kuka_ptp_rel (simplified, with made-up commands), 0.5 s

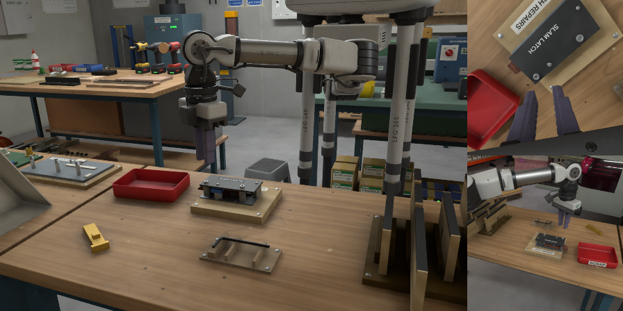R joints -26 107 89 72 74 96 154, 829 -126 120, 0 0 -100, 37 93 0, 20. Torso joints 586. Base. Camera 1494 338 404, -81 -48 -33, -50 87 -4

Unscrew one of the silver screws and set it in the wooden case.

PTP_REL {A1 -0.67, A2 -2.55, A3 1.86, A4 4.91, A5 2.08, A6 -3.36, A7 -3.38}
